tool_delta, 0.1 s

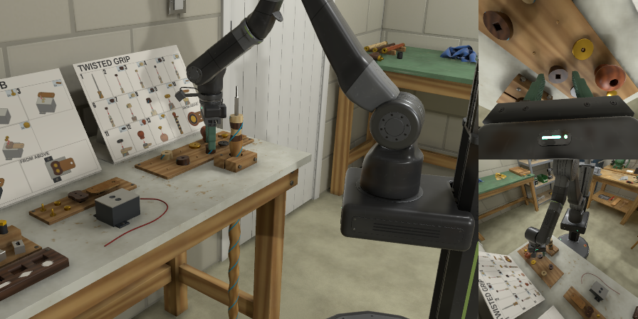R -75 559 1517, 0 100 0, -17 0 98, 51. Base. Camera 600, 1 37 93, 100 -2 0

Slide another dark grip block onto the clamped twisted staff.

R500500513500500500500 B500500500
